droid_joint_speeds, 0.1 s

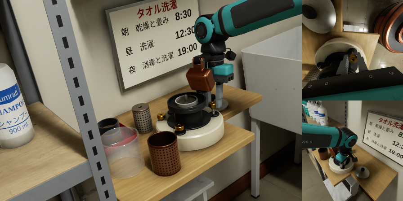R joints 3 3 107 8 73 -109, 659 -5 91, -4 14 -99, -97 -22 0, 25. Camera 59 667 518, 74 -54 -40, -64 -75 -16

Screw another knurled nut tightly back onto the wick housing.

[0.00, 0.03, 0.04, 0.00, -0.07, -0.01, 0.88]
